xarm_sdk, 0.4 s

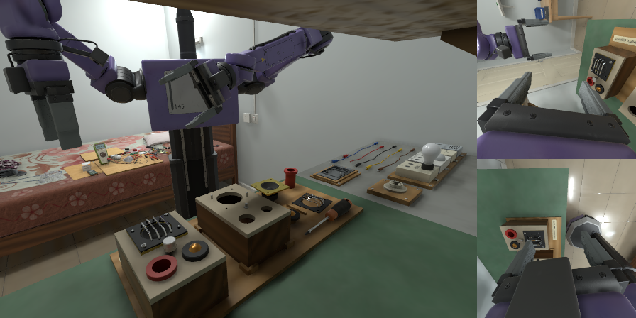R 542 -307 1096, 0 0 -100, -87 -50 0, 94. L 500 -92 1139, 47 -81 -34, 7 42 -91, 94. Camera 1036 -143 1184, -90 30 -32, 32 95 -4
right.set_servo_cartesian([541.8, -306.8, 1096.4, -179.9, 0.2, -60.0])
right.set_gripper_position(850)
left.set_servo_cartesian([500.0, -91.8, 1138.7, -110.4, 14.8, -155.3])
left.set_gripper_position(850)

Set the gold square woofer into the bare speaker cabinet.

right.set_servo_cartesian([541.7, -306.8, 1096.3, -179.9, 0.2, -60.0])
left.set_servo_cartesian([415.5, -75.9, 1078.5, -115.3, 1.9, -178.4])
